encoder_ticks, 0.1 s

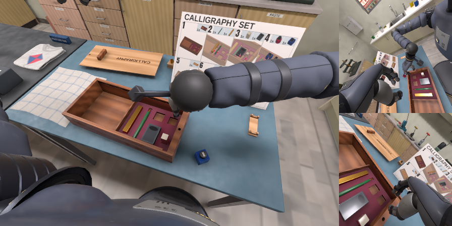R joints 96 9 -92 122 57 -89 97, 392 81 128, 0 1 -100, 95 30 1, 31, tips 15 24 124, 23 70 125, 6 70 125, -10 40 66, -21 39 59. L joints 102 60 -41 102 126 -108 -7, 360 259 423, 0 1 -100, -32 95 1, 24, tips 16 -27 124, 24 -67 125, 7 -67 125, -10 -40 66, -21 -39 60. Torso joints 610. Base. Head 16 56. Camera 119 20 510, 54 16 -82, 28 -96 0
3139,2156,1000,3441,2698,1030,3148,31,15,24,124,23,70,125,6,70,125,-10,40,66,-21,39,59,3207,2729,1582,3213,3477,819,1973,24,16,-27,124,24,-67,125,7,-67,125,-10,-40,66,-21,-39,60,610,0,0,2048,2235,2680

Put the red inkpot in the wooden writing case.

3124,2263,1006,3386,2721,1221,2851,31,15,24,124,23,70,125,6,70,125,-10,40,66,-21,39,59,3207,2729,1582,3213,3477,819,1973,24,15,-27,124,24,-66,125,7,-66,125,-10,-40,66,-21,-39,60,610,0,0,2048,2235,2680
